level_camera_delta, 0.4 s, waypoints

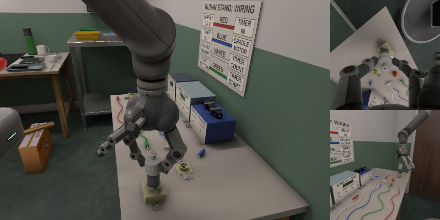R -21 337 415, 1 100 0, -93 1 37, 35, tips 0 -30 176, 30 123 158, 0 28 178, -30 123 158. Camera 1221, 1 44 90, 100 -2 0

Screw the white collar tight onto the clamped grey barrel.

R501500500500574500483t500520494i500487510m500471489r500487510
